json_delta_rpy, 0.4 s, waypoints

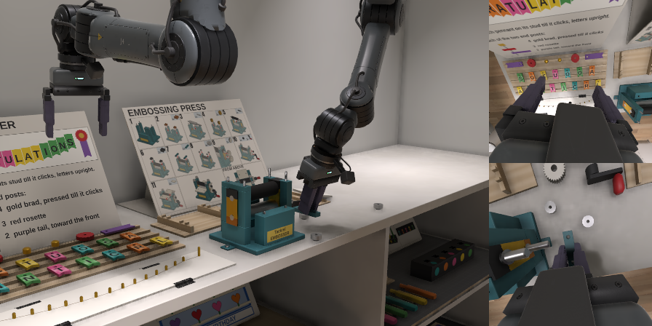R 167 -210 51, 34 -2 -94, -6 -100 0, 17. L 400 246 253, 10 0 -99, -29 -96 -3, 94. Base. Camera -635 790 413, 70 -69 -20, -70 -71 1

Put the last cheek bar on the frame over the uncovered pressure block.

{"right": {"position": {"x": 6.2, "y": 22.2, "z": 94.6}, "rotation": {"roll": 0.0, "pitch": 0.0, "yaw": 1.0}, "grip": 0.00}, "left": {"position": {"x": -0.2, "y": -0.2, "z": -0.1}}, "base": {"forward": -0.1, "left": 0.2, "turn_left": 0.0}}
